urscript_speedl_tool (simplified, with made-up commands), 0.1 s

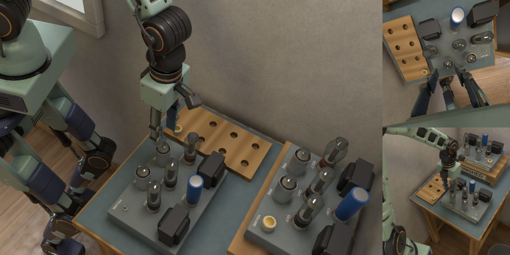R -7 663 523, 1 100 0, -51 0 -86, 50. Base. Camera 833, 7 78 63, 100 -8 0

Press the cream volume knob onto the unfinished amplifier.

speedl(in_tool([-0.037, -0.136, 0.008, 0.01, 0.03, 0.00]), a=5)
rq_move(163)
set_base([0.000, 0.000, 0.00])
